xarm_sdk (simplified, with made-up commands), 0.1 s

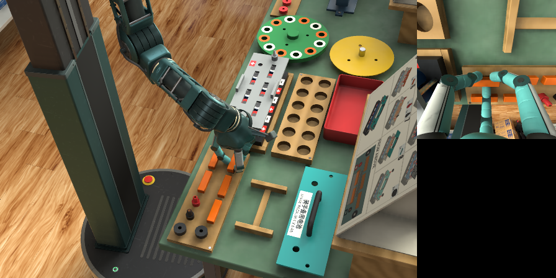R 347 -135 31, 0 0 -100, -60 -80 0, 20, tips 0 -18 151, 14 8 150, -19 11 152. Base. Camera 563 -1014 1114, -21 64 -74, 97 22 -8
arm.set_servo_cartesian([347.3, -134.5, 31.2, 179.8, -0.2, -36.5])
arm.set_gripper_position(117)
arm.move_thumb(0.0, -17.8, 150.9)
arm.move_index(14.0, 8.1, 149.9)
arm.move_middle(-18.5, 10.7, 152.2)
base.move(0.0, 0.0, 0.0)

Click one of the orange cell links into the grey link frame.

arm.set_servo_cartesian([348.9, -129.2, 61.2, 179.9, -0.3, -36.6])
arm.set_gripper_position(31)
arm.move_thumb(0.0, -12.3, 148.5)
arm.move_index(7.9, 4.8, 147.7)
arm.move_middle(-6.8, 3.9, 146.6)
